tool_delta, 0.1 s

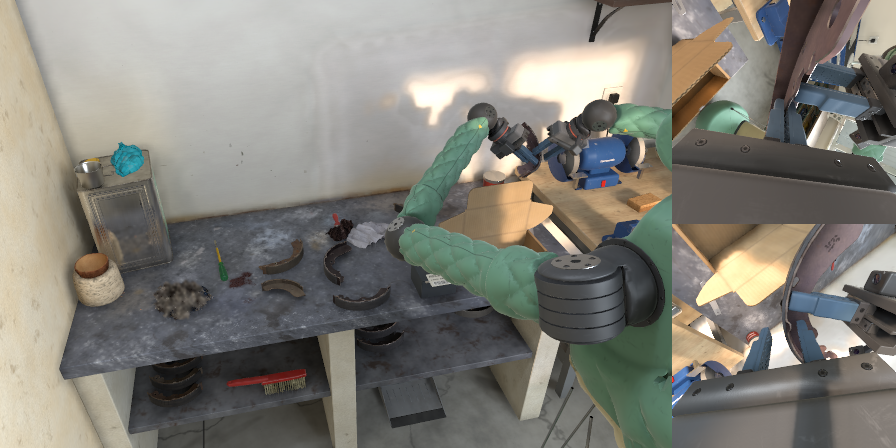R 607 791 1507, -49 76 42, -86 -49 -12, 35. L 572 805 1482, 75 62 -24, 49 -76 -42, 3. Base. Camera 1209, -2 57 82, 100 4 0

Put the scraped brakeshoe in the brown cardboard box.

R500500501500500500465 L500500499500500500497 B500500500
